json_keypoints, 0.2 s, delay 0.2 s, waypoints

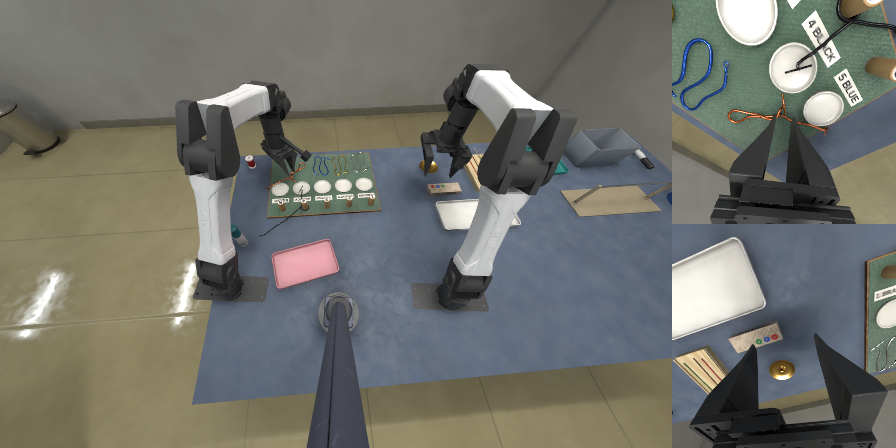R 401 -292 110, -5 4 -100, 0 100 4, 75. L 450 182 48, 0 0 -100, -71 71 0, 20. Camera -93 3 620, 51 2 -86, 4 -100 0
{"right": {"points": [406.1, -296.3, 230.0, 400.6, -339.3, 108.4, 400.8, -244.4, 111.9]}, "left": {"points": [451.0, 182.6, 167.5, 436.2, 196.4, 47.5, 464.7, 168.1, 47.5]}}

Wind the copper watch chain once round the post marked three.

{"right": {"points": [406.1, -296.2, 230.0, 400.6, -339.2, 108.4, 400.8, -244.3, 111.9]}, "left": {"points": [453.3, 181.8, 166.6, 440.2, 195.1, 46.3, 469.0, 167.1, 46.8]}}
